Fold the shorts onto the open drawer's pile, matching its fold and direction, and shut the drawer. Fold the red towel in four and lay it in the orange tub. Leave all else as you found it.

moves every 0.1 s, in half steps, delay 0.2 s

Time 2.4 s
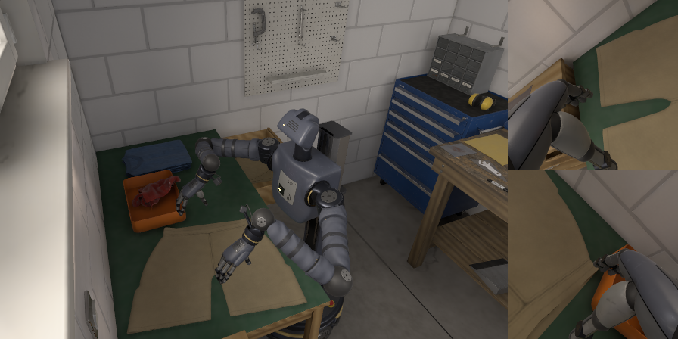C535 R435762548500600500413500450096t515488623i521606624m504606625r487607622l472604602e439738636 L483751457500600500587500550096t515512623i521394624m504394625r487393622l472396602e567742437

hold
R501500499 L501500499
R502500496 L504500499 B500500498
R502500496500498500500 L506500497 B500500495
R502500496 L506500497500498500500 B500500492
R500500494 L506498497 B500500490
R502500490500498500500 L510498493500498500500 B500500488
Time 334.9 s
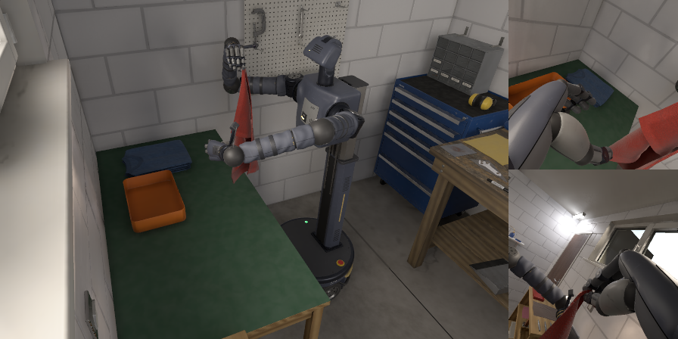C535 R487628608516557419505418443000t515542624i522552626m504544624r487547622l473549609e471686706 L469690561524547585596500473070t515496624i521410625m504411625r488410622l473409608e557654524

R511500498500490500500
R513500499500488500500
R516500499500486500500
R517498498500484500500
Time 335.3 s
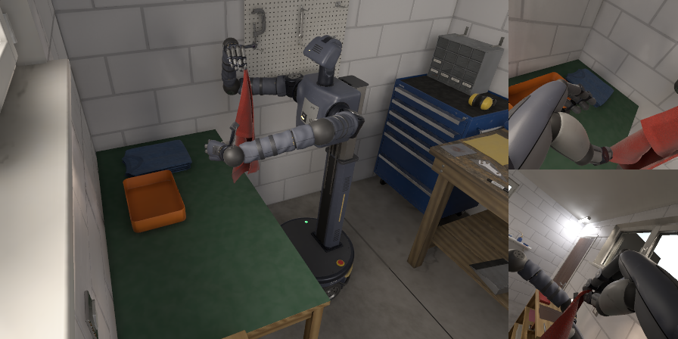C535 R489628608521557420508418443000t515542624i522552626m504544624r487547622l473549609e471686704 L469690561524547585596500473070t515496624i521410625m504411625r488410622l473409608e557654524

R517498498500484500500
R518500499500484500500
R520500498500482500500
R520500498500482500500
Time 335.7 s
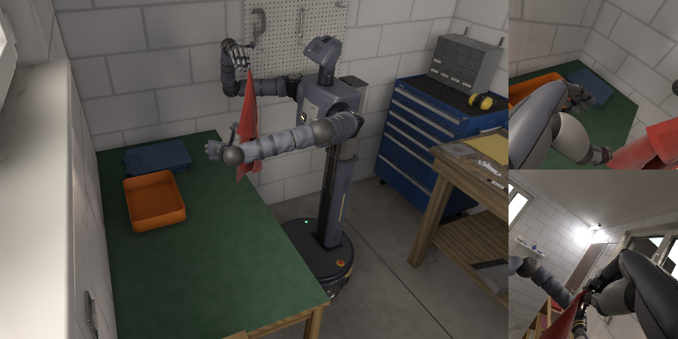C535 R493628608529557423515418445000t515542624i522552626m504544624r487547622l473549609e470688700 L469690561524547585596500473070t515496624i521410625m504411625r488410622l473409608e557654524

R520500498500482500500
R518498499500482500500
R517498498500484500500
R517500498500484500500
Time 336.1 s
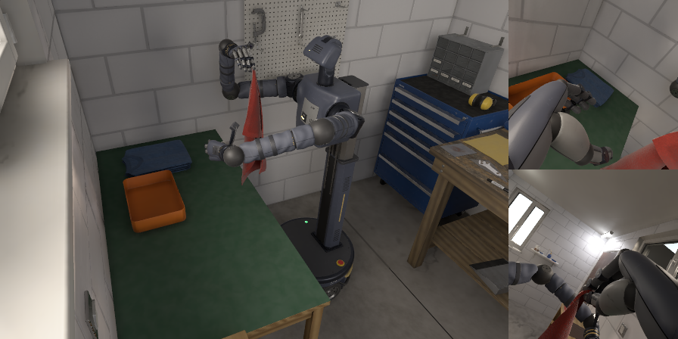C535 R498628608539557428522418447000t515542624i522552626m504544624r487547622l473549609e470689695 L469690561524547585596500473070t515496624i521410625m504411625r488410622l473409608e557654524

R517500498500486500500
R514500498500486500500
R511500498500488500500
R510500499500492500500
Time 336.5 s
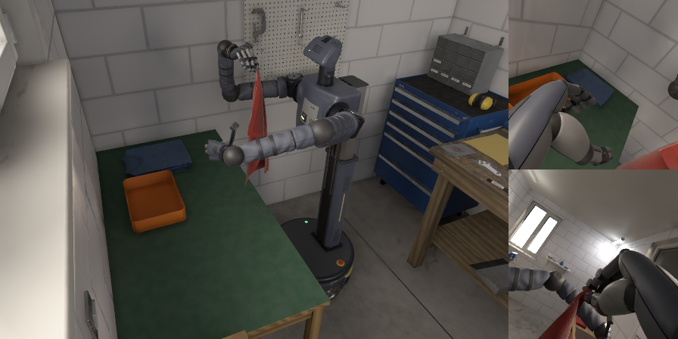C535 R501628607547557433528418450000t515542624i522552626m504544624r487547622l473549609e470690689 L469690561524547585596500473070t515496624i521410625m504411625r488410622l473409608e557654524

R508500500500494500500
hold
R503498500500498500500
hold
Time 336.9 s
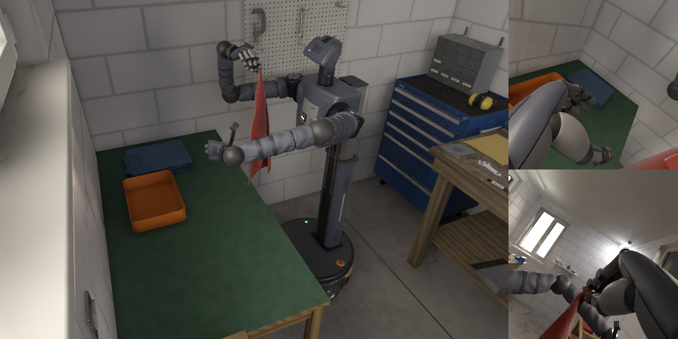C535 R503628607551557436531418452000t515542624i522552626m504544624r487547622l473549609e470690686 L469690561524547585596500473070t515496624i521410625m504411625r488410622l473409608e557654524

R500500500
hold
hold
hold
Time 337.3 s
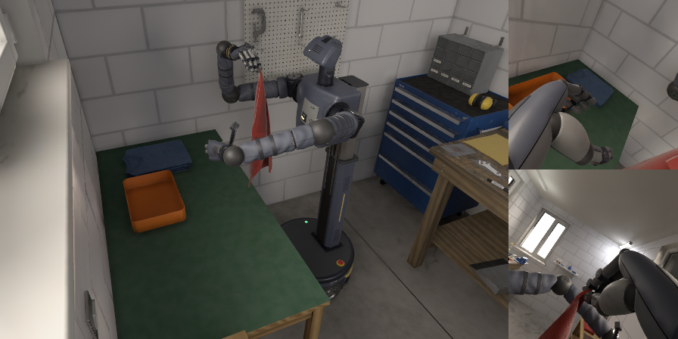C535 R503628607551557436531418452000t515542624i522552626m504544624r487547622l473549609e470690686 L469690561524547585596500473070t515496624i521410625m504411625r488410622l473409608e557654524

L503498497
L504496493497498503500
L509492486496498504500
L515490481493498507500
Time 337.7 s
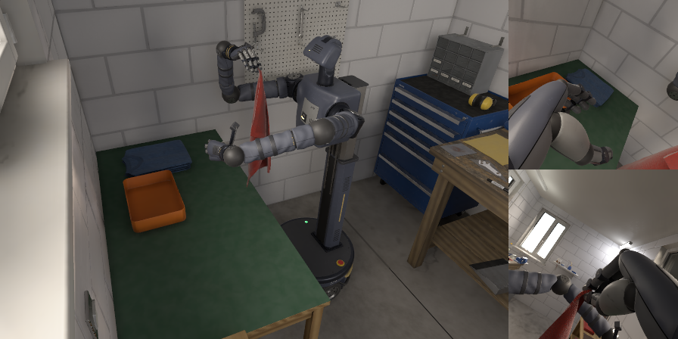C535 R503628607551557436531418452000t515542624i522552626m504544624r487547622l473549609e470690686 L469690560523547585596500473070t515496624i521410625m504411625r488410622l473409608e557654524

L519488477493496510500
L522484471491496511500
L525484465490496512500e536478491
L529482461487496515500e544474491
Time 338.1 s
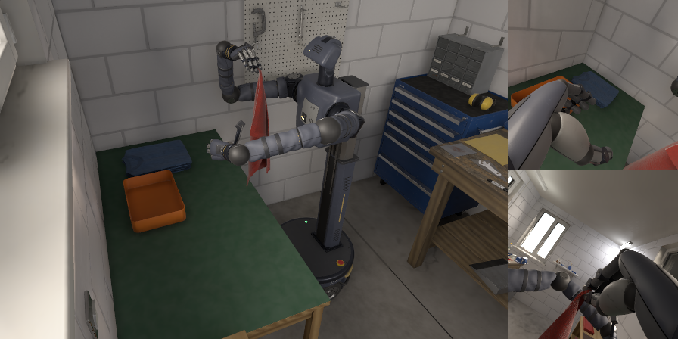C535 R503628607551557436531418452000t515542624i522552626m504544624r487547622l473549609e470690686 L472688556518553583597505476070t515496624i521410625m504411625r488410622l473409608e562651522

L535480459485494517500e553476489
L541478456485494519500e560478488
L547478453485494519500e565480488
L549480453484494521500e571484488
